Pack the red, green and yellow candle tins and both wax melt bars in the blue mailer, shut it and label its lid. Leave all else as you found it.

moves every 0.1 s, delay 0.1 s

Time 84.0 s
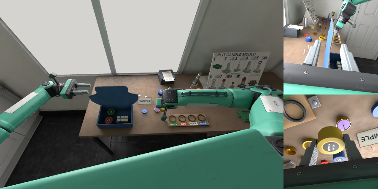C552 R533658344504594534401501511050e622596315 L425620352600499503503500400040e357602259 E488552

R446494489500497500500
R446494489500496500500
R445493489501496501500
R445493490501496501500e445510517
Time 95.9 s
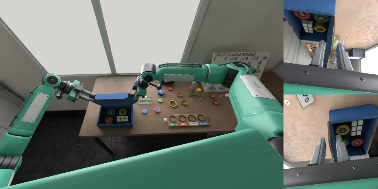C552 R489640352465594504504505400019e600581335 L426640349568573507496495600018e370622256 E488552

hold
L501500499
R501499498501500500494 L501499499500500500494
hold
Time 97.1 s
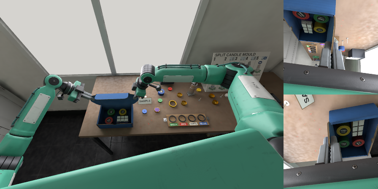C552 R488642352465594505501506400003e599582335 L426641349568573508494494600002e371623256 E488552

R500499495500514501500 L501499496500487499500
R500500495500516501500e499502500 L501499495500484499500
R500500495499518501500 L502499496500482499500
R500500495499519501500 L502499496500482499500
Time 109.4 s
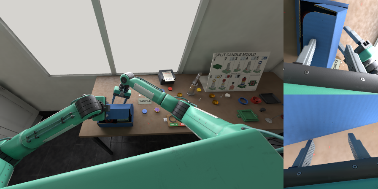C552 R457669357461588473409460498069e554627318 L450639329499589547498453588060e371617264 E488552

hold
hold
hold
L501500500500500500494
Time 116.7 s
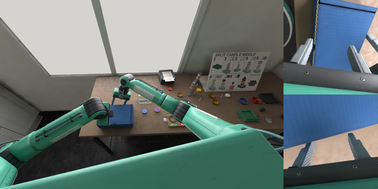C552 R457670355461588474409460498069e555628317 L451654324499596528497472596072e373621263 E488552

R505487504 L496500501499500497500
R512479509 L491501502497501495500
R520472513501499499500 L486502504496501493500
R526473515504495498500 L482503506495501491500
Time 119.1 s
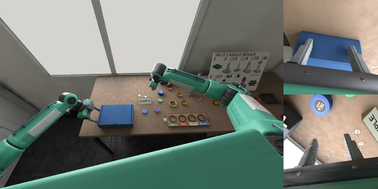C552 R525653387501593537455534417053e606603323 L428669333545589502497500600072e362617249 E488552

R530495512511486494500
R529495512511486494496e525486489
R529495512511487494500
R529495512511487495500
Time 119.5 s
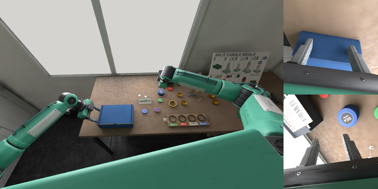C552 R538651393501586552477550417049e617598318 L428669334545589502497500600072e362617249 E488552

R529495512511487495500
R529495512511487494497
R526495510511487494500
R522495508509489496500
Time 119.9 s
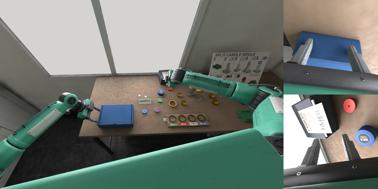C552 R550649398496576565497565424046e627593311 L428670334545589502497500600072e362617249 E488552

R516496506506493497500
R510497504504496498500
hold
hold
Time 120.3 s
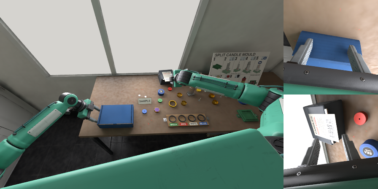C552 R556648401492571570508571430046e633590307 L428670334545589502497500600072e362617249 E488552

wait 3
R499500499 L499499499
hold
L499500500
hold
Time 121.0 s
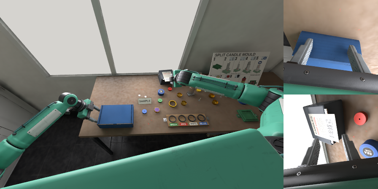C552 R556648401492571570507571430046e633590307 L428670334545589502497500600072e362617249 E488552

hold
R500503503
R500507508
R499513513500499500500
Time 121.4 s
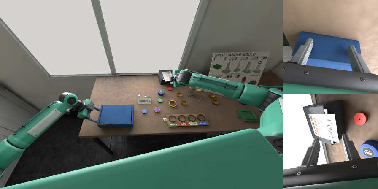C552 R556649402492571570507571430046e633591307 L428670334545589502497500600072e362617249 E488552

R499516515
R499514514
R499511510
R499507507
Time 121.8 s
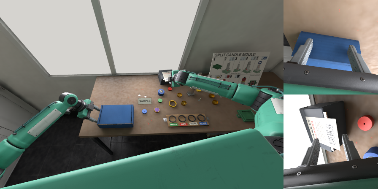C552 R556655408492571570508570430046e629594309 L428670334545589502497500600072e362617249 E488552

R499504504
hold
hold
R501499499500500500460
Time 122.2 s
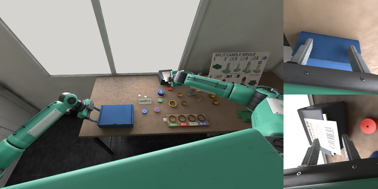C552 R555658410492571570508571430046e627595311 L428670334545589502497500600072e362617249 E488552

R501499499500500500460
R500499499501500500462
L500499499
hold
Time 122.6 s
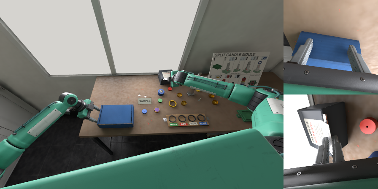C552 R556657411492570571508571430005e627595311 L428670334545589502497500600072e362617249 E488552

hold
hold
hold
hold
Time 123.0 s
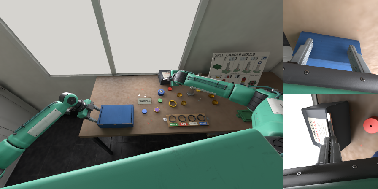C552 R556656411492569572508573432002e627595311 L428670334545589502497500600072e362617249 E488552

hold
R500506496
R500503496
R500498495
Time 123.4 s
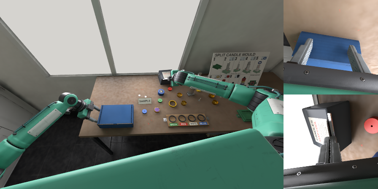C552 R556656411492568573508573432001e627595311 L428670334545589502497500600072e362617249 E488552

R500490496
R499480498
R499474502e500487507
R499475507
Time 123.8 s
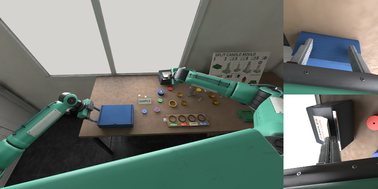C552 R555650411492570571508572431000e628593311 L428669334545589502497500600072e362617249 E488552

R499476509499500500500
R498475508499500500500
R497472503
R493471497500499500500
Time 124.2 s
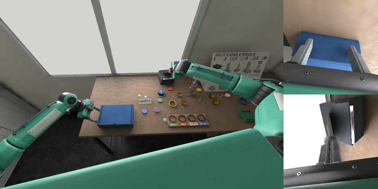C552 R555640415492571570508571430000e628588313 L428670334545589501497500600072e362617249 E488552

R480480486500492500500
R467490475500485500500
R458498467500481500500
R456500465500481500500
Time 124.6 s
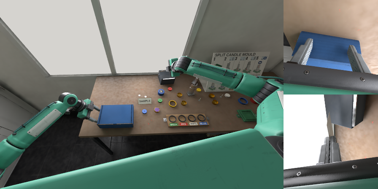C552 R545633408482571568518571432000e629586314 L428670334545589502497500600072e362617249 E488552

R454501463500480500500e496501504
R454501463500480500500e494501506
R454501463500481500500e492503507
R455501464500481501500e489505508
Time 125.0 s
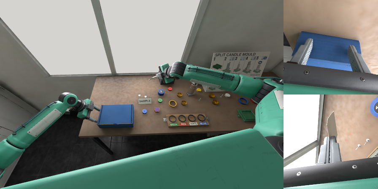C552 R525634392463571560538570440000e628586315 L428669334545589502497500600072e362617249 E488552

R454501462500480501500e487504510
R455501462500480500500e486503512
R455501462500480500500
R456501463500481500500
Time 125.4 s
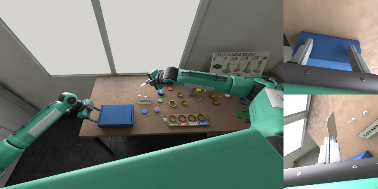C552 R505634377447571547553571453000e623587319 L428669334545589502497500600072e362616249 E488552

R456501462500480500500
R456501461500480501500
R457501461500481501500
R457501462500481500500
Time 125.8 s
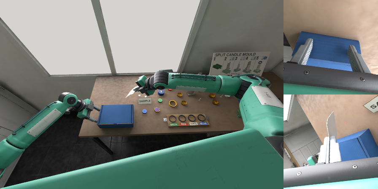C552 R486635361436570530564571471000e614589325 L428669334545589502497500600072e362616249 E488552

R457501462500481500500
R457500462500480500500
R460500463499481500500
R464500467499483500500
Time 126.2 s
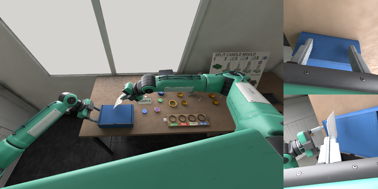C552 R467636345430571510570571491000e601591332 L428669334545589502497500600072e362616249 E488552

R473500474500487500500
R483500482500492500500
R492500491500496500500
hold
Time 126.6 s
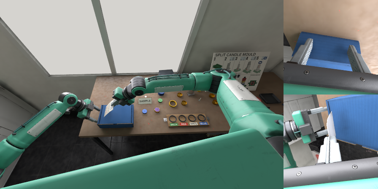C552 R457636335430571498571570502000e589591336 L428669334545589502497500600072e363616249 E488552

hold
hold
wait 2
R502499499
hold
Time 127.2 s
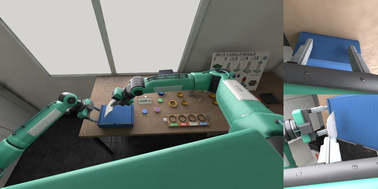C552 R456636335430571498571570503000e588591337 L428669334545589502497500600072e362616249 E488552

hold
hold
R501503499
R502506500
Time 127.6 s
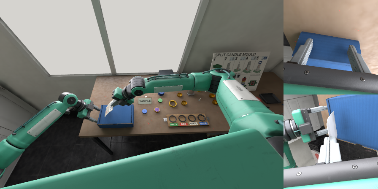C552 R457637335430571498571570503000e588591337 L428669334545589502497500600072e362616249 E488552

R502511500500500501500
R503515501e501505497
R506517501e504504497
R510515501
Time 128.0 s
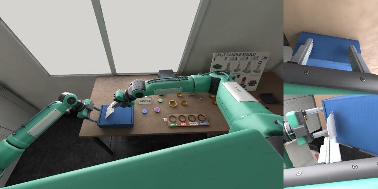C552 R458642336429571498570571503000e589593336 L428670334545589502497500600072e362617249 E488552

R513515499
R513515499
R512516499
R511516499
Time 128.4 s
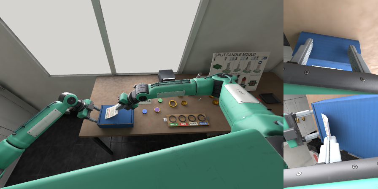C552 R462649336429570498570571503000e593595333 L428669334545589502497500600072e362617249 E488552

R508515500
R506514500
R504511499
R502506499500501500516
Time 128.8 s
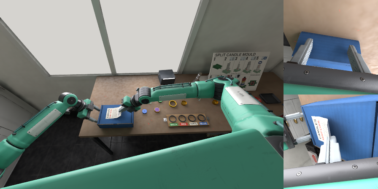C552 R465656336429571498570571503000e595598331 L428669334545589502497500600072e362617249 E488552

R502502499
R501500499500500500500
hold
R501499499
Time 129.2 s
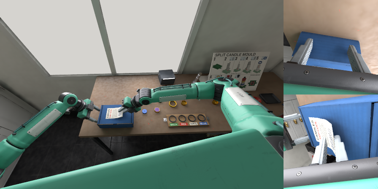C552 R466657336429570498570571502016e596599331 L428669334545589502497500600072e362617249 E488552

R505499499500500499500
R509498499500500498500
R514498499500500495500
R518498499500500493500
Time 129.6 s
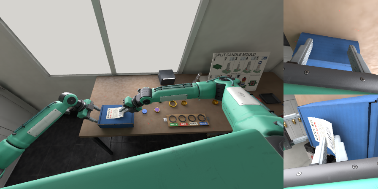C552 R468657336431572498572569502016e597598331 L428669334545589502497500600072e362617249 E488552

R518498500501500490500
R515499500501500488500
R510500499500500489500
R507500499500500492500
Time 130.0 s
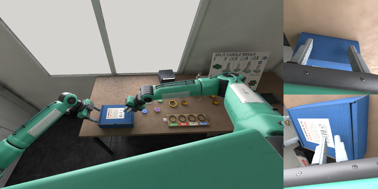C552 R475657336442582499582558502016e598593332 L428669334545589502497500600072e362617249 E488552

hold
hold
R501499499
hold
R500499499
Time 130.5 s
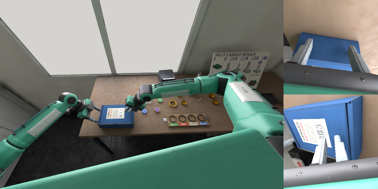C552 R476657336447585498584553502016e597591334 L428669334545589502497500600072e362617249 E488552

R495501499
R489504498
R482506498
R478507498
